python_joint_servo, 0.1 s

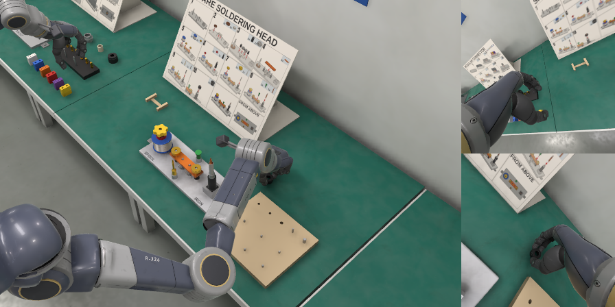R joints 29 66 -70 59 53 -57 12, 681 -175 20, 0 0 -100, 97 26 0, 18, tips 16 30 124, 24 62 125, 6 62 126, -10 41 58, -21 40 53. L joints 84 102 -83 103 81 -64 39, 481 399 193, 0 -1 -100, -97 -26 1, 48, tips 15 -15 124, 24 -78 125, 6 -78 125, -10 -40 66, -21 -39 60. Torso joints 507. Base. Camera 11 -756 1097, 45 49 -74, 73 -68 0
right.servo_j([0.513, 1.156, -1.224, 1.032, 0.919, -0.990, 0.202])
right.gripper.move(0.018)
right.move_thumb(0.016, 0.030, 0.124)
right.move_index(0.024, 0.062, 0.125)
right.move_middle(0.006, 0.062, 0.126)
right.move_ring(-0.010, 0.041, 0.058)
right.move_little(-0.021, 0.040, 0.053)
left.servo_j([1.470, 1.780, -1.455, 1.797, 1.413, -1.112, 0.687])
left.gripper.move(0.048)
left.move_thumb(0.015, -0.015, 0.124)
left.move_index(0.024, -0.078, 0.125)
left.move_middle(0.006, -0.078, 0.125)
left.move_ring(-0.010, -0.040, 0.066)
left.move_little(-0.021, -0.039, 0.060)
torso.move(0.507)
base.move(0.000, 0.000, 0.000)

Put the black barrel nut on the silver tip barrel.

right.servo_j([0.530, 1.179, -1.204, 1.064, 0.979, -1.030, 0.119])
right.gripper.move(0.003)
right.move_thumb(0.017, 0.045, 0.120)
right.move_index(0.023, 0.054, 0.123)
right.move_middle(0.005, 0.055, 0.123)
right.move_ring(-0.011, 0.042, 0.056)
right.move_little(-0.021, 0.041, 0.051)
left.gripper.move(0.049)
